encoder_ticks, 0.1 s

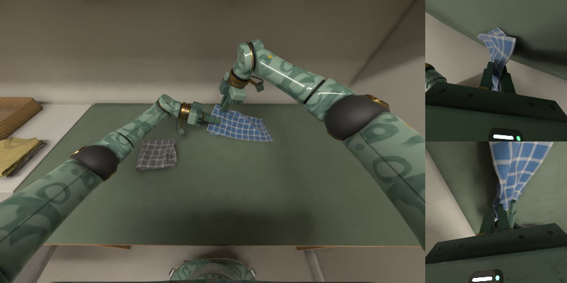R joints 95 13 -73 58 -126 95 91, 668 -41 901, 14 32 -94, -96 -20 -21, 8. L joints 71 13 -54 49 -82 74 -86, 645 -20 856, 2 -95 -32, 95 12 -27, 14. Torso joints 223. Base. Head 0 50. Camera 195 0 1252, 64 0 -77, 0 -100 0
3126,2193,1216,2712,619,3129,3082,8,2858,2192,1438,2608,1114,2889,1071,14,223,0,0,2048,2048,2618

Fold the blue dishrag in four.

3126,2193,1216,2712,619,3129,3083,4,2861,2189,1439,2598,1115,2892,1058,8,223,0,0,2048,2048,2618
